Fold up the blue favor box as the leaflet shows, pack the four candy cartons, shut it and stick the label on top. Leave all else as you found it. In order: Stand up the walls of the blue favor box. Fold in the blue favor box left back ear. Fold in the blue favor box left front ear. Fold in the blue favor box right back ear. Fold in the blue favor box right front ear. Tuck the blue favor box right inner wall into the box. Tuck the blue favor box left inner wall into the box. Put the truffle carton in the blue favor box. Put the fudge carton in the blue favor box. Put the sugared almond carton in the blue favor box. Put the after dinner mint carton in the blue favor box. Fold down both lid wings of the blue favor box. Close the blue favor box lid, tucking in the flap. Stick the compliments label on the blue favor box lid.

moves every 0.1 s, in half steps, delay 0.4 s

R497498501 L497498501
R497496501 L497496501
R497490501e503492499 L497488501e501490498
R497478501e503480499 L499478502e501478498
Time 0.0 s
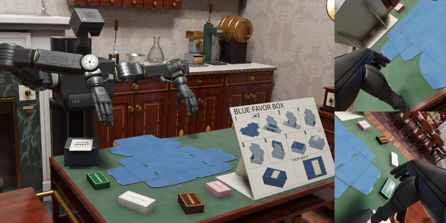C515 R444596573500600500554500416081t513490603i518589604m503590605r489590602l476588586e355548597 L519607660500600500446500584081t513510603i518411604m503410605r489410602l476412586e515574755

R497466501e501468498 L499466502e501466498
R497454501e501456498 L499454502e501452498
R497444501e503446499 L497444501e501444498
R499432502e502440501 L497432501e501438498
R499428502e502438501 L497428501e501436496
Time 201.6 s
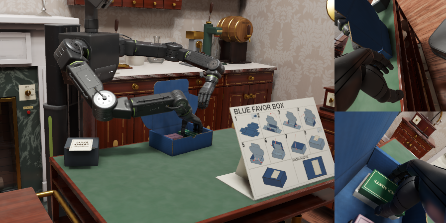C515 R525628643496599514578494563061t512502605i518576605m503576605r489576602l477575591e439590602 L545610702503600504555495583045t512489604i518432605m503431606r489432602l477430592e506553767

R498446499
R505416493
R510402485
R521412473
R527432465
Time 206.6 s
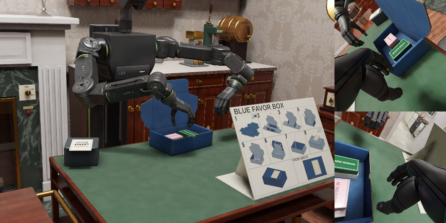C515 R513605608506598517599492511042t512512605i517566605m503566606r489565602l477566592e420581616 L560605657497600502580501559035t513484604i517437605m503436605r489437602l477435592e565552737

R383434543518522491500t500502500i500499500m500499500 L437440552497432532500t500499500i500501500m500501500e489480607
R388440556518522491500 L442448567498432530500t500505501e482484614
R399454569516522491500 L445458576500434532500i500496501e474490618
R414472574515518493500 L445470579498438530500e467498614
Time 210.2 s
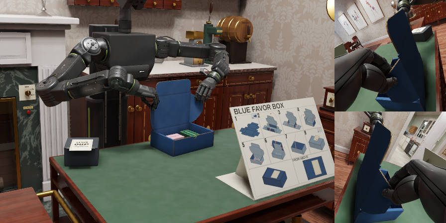C515 R485594624524591535593469518000t514535603i516546605m504542603r489541602l477542591e383583621 L534595664462591484536531588000t513464603i517452604m504456604r489456602l477455592e565551765

R538522490505456493500i502484492m502490494r502494497e582472479 L502520458494544505500i500508497r501508496
R537528482510466500500e582474484 L508526457502534508500
R533534477514480507500t502522489r502492496e574474488 L514532459509520511500
R530538474515490513500e568468486 L516536463517510514500
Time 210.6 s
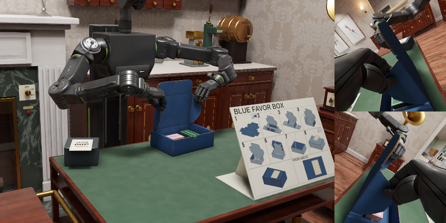C515 R491595623521590538579462548000t512536603i514546605m502544605r489543604l477542591e396584618 L533596658459590487562538568000t512464602i517454604m502455605r489454603l477455592e566556753

R525540474516498519500i502485494m500489493r501490495e557462488 L517538465521502512500t504478489i500507497m503511493
R522542476515504520500e554458486 L516540470524496512500
R517542475515512525500i501486494r502491495e543464491 L515540474528488509500
R513538478512518528500i500487494r503493496e531476497 L515538481530482509500
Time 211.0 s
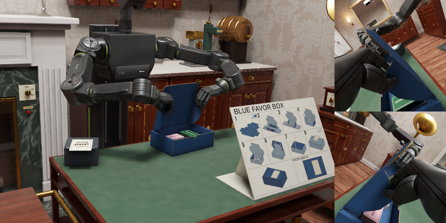C515 R497599620513587547569458559000t512535603i514545604m504544605r489544604l477542591e409580614 L536599652452588496572541556000t512464602i517454604m501455605r489454603l477455592e564560738

R506528485508518523500i498489495e521488498 L510528490524484504500t502479490i499506498m497512493
Ri494492496m501488492
Rr502494497 Lt501480490i499507497m497513492r502508496
Ri496490495r502493496
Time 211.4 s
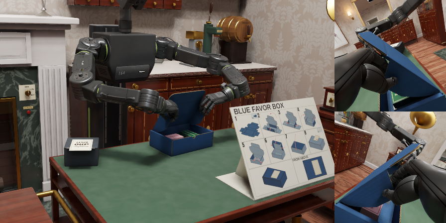C515 R500604616504584555574461554000t514534603i521544605m503544605r488542603l477542591e417573612 L539604648446584506568539563000t514464602i518454604m507454605r489454603l477455592e561562728

R501502503
Rt498522489i499488495m502487492
hold
Lt501485494i500505498m501510494r501506497
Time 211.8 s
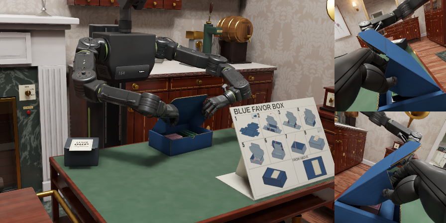C515 R500607614501582557580466549000t514535603i518544605m503545605r489542603l477542591e419572612 L540606647444582510563535569000t514464602i517453604m505454605r489454603l477455592e560563725

Lt500495498i500502499m500504498r500502499
Lt500501500i500499500m499500500r500499500l500499500
Rt497522489m502486491 Lt500501500i500499500m500499500r500499500l500498500
Lt500501500i500498500m500498500r500498500l500497500
L498504503t500501500i500497500m500497500r500498500l500497500
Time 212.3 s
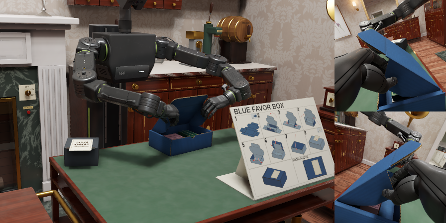C515 R501607614500582557580466549000t514534603i517544605m502545605r489542603l477542591e419572612 L540606647444582510563535569000t514464602i517453604m505454605r490454603l477455592e560563725

Lt500506500i500493501m499493500r500493499l500493500
Lt499515501i500487501m500487500r500486500l500488500
Lt499524501i500483501m500488500r500483499l500482500
Rt496521490m501486490 Lt499527500i501481500m500486500r500482500l499481500
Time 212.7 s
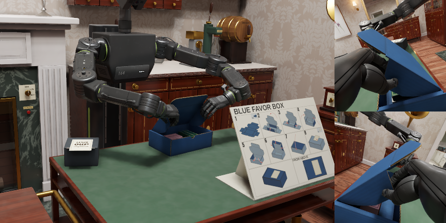C515 R501607614501582557580466549000t514534603i517544605m503545605r489542602l477542591e419572612 L540607646444582510563535569002t514467603i517451604m504453605r489452603l477453592e560563725

Ri500486493m501486490r501496498 Lt500521500i501481500m500485500r501486500l499481498
Lt500516500i500484500m500480500r500483499l500483496
Rt494520490i498487494 Lt500513500i500485499m500480500r500481499l501485494
Ri493490495r500498499 L499498502t500510499m500484500
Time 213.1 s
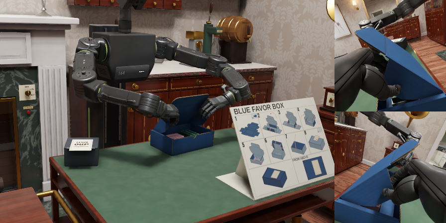C515 R501607614501582557580466548000t515536603i517546605m504544604r490539601l477542591e419572612 L540607647444583510563534569034t513484604i517436605m504440605r489437603l476437592e560563726

Lt500506499i500495499r500492500
Ri496488494 Li500498500
Ri498486493m501485490 Lr500499500
Rt493519491
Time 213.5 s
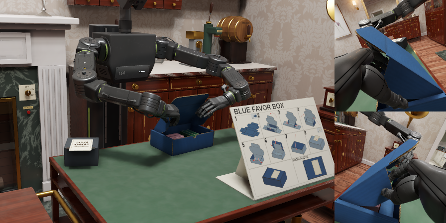C515 R501607615501582557581466548000t516535603i522545605m503543604r490538601l477542591e419572612 L540607647444583510563534569079t513507604i517414605m503417606r489415602l476416588e560563726

L501496503
Ri503485494 L509482501492500494500
L522464503481500485500
L546450515467500474500
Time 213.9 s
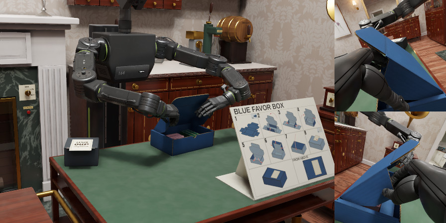C515 R501607615501582557580466548000t515536603i514545604m504544604r490538601l477542591e419572612 L540607647444583510563534569081t513511603i517411604m503411605r489410602l477413586e560563726

L563444532457496468500
L555446560455484466500
L531448582457470470500e522472664
Rt492520490i502484493r501499500 L491454601465454480500e507474697
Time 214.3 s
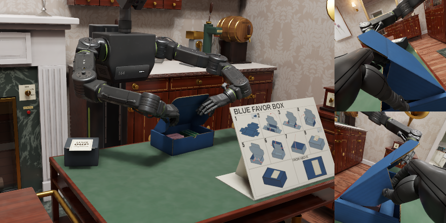C515 R501607614501582557580466549000t515535603i514545605m504544604r490538601l477542591e419572612 L542604646448585506565535568081t513511603i517411604m503411605r489410602l477413586e561562727

L454460605470444491500i501499500e488468699
Ri501485493m501484489 L422470595474438499500
Ri498488495 L403482574475438505500
L394500534478450507500
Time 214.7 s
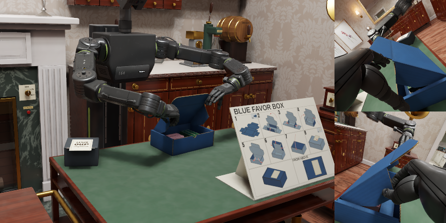C515 R501607615501582557580466549000t515535603i514545605m504544604r490538601l477542591e419572612 L551597654465592481565539565081t513511603i516412605m503411605r489410602l477413586e565558743

L396514496480464508500
Ri499487494e502502501 L398520468480482511500e516472455
Re502502501 L413518461483490507500e525444422
L432520465488492504500
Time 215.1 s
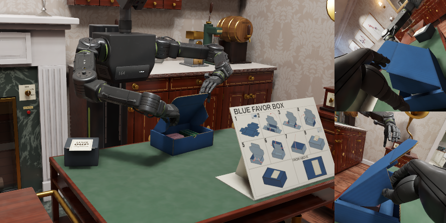C515 R501607615501582557581466548000t515535603i518545605m503544604r490539602l477542591e419572612 L541593667477588458542547577081t513511603i518411604m503411605r489410602l477413586e562553773

Rm502483488 L446522470492492502500
L447522471492492502500e515468415
L435530460491492503500e512500401
L416538446488488504500e508534379
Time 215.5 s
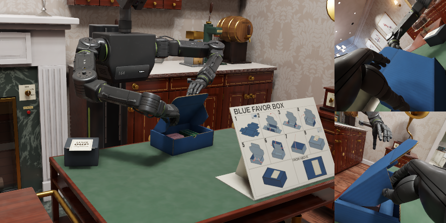C515 R501607615501582557580466549000t515535603i518545605m503544604r490539602l477542591e419572612 L526595663479582447530557576081t513511603i518411604m503411605r489410602l477413586e563550772

L399546435487488505500e497558357
L393550430485486504500
L417554440488488504500
L449554455
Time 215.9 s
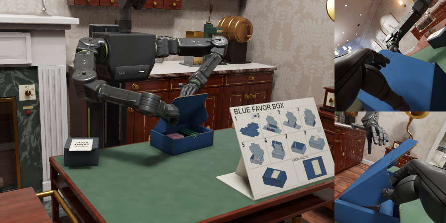C515 R501607615501582557580466549000t515535603i518545605m503544604r490539602l477542591e419572612 L517599657480579442526561575081t513511603i518411604m503411605r489410602l477413586e566543758

L478542472
hold
hold
hold
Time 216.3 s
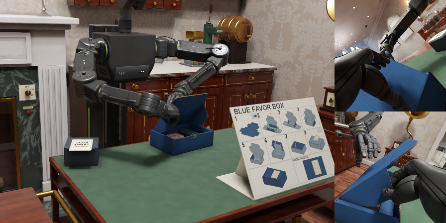C515 R501607615501582557580466549000t515536603i518546605m503544604r490539602l477542591e419572612 L502607647482574435520567572081t513511603i518411604m503411605r489410602l477413586e565552736

L499500502
hold
Rt493517492i499489495m501487492r500499499
Rt496507497i500495498m501494496 L499500502
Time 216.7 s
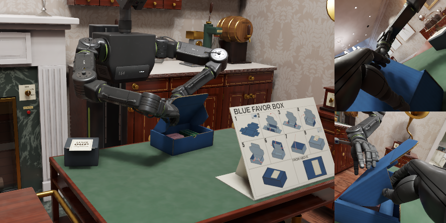C515 R501607615501582557580466549000t515535603i518546605m503544604r490539602l477542591e419572612 L501611644483573434519568571081t513511603i518411604m503411605r489410602l477413586e563557731

Rt500499500i500501500m499500500r500501500
Ri500501500m500501500l500501500
Rt499498500i500501500m499501500r500502500l500503500
Rt499498500i500502500m500501499r500503500l500504500
Rt499495500i500504499m500504499r500505500l500505500
Rt498487501i500510500m500511500r500516501l499514500
Rt498489501m500511501r500514501l499513501
Rr500509500
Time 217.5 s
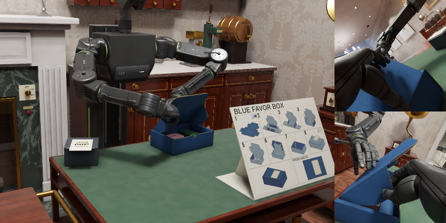C515 R501607614501582557581466548001t516534603i518548606m503547605r490540602l477543591e419572612 L501611644483573434519568571081t513511603i518411604m503411605r489410602l477413586e563557731

Rr500506500l500505500
Rt499498500
R497498501
R497486493493500495500
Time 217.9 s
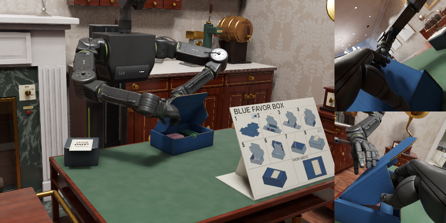C515 R501607615501582557581466548020t514524604i518556606m503556605r490553602l476555592e419572612 L501611644483573434519568571081t513511603i518411604m503411605r490410602l477413586e563557731

R496472485485500487500
R486456468472500478500
R471448453464500470500 Lr499501501
R460448435455502474500 L505500503500498500500
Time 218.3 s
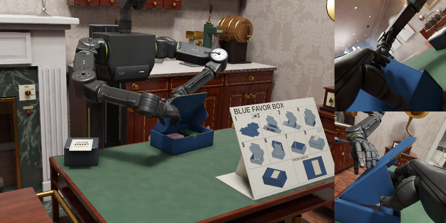C515 R501607615501582557581466548025t513521604i518558606m503558605r490559602l477560592e419572612 L501611644483573434519568571081t513511603i518411604m503411605r490410602l477413586e563557731

R457454422449506482500e444456486 L513502506500496500500
R472464417445510498500 L514518507
R496472422448516515500 L511536505500496500500
R533480445454518524500 L506552502503498499500
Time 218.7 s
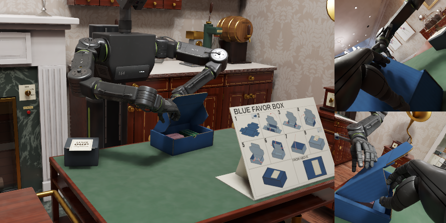C515 R499602610509588547578465552026t512520604i518559606m503559605r490559602l477560592e414570611 L501611644483573434519568571081t513511603i518411604m503411605r490410602l477413586e563557731

R567486474460520526500 L501558498506498499500
R592494508472514519500 L501552496514500497500r498504501
R607498538 L499542494519500496500r498505501
R613506559e598488517 L497530493522500496500r498506501
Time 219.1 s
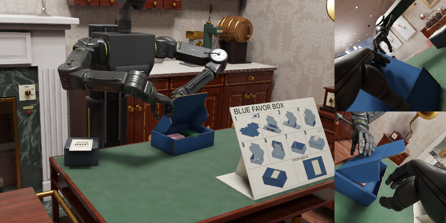C515 R494596597514597521578476557026t512520604i518559606m503559605r490559602l477560592e408562609 L503613645484573434518568571081t513511603i518411604m503411605r490408602l477413586e563559732

R613514569 L499522494522498496500r498506502
R608528572 L499516494519500496500r498506502
R604544575 L498514496517500497500
R595558573 L498508496512500496500r499504501
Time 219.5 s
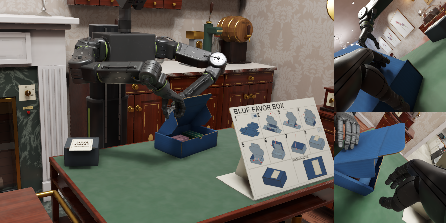C515 R506595594504600503585495553026t512520604i518559606m503559605r490559602l477560592e419557609 L503622644485576437518564574081t513511603i518411604m503411605r490407601l477413586e562562730

R587564570
R563570553
R537578535 Lr499500500
R516582516
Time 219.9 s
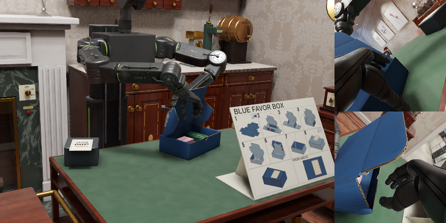C515 R523599604503600502585497553026t512520604i518559606m503559605r490559602l477560592e434557612 L503625644487583446519556581081t513510603i518411604m503411605r489412603l477413586e561559726

R505590511 Lr499498500
R501578506e512534518 Lr500497499
R498570503
R498566503 Lr501498499
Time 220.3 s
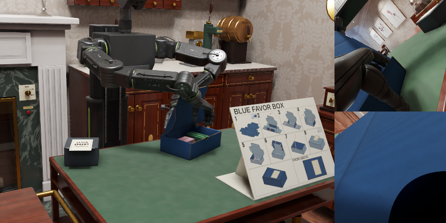C515 R534608612502600502585497553026t512520604i518559606m503559605r490559602l477560592e444562618 L503626644488585448520553582081t513510603i518411604m503411605r489414603l477413586e561558724

R496572502
R497588501m500500503
R498600499m501500504
R503502495500502500500t500499500i500501499m501503506r500501500l500501500
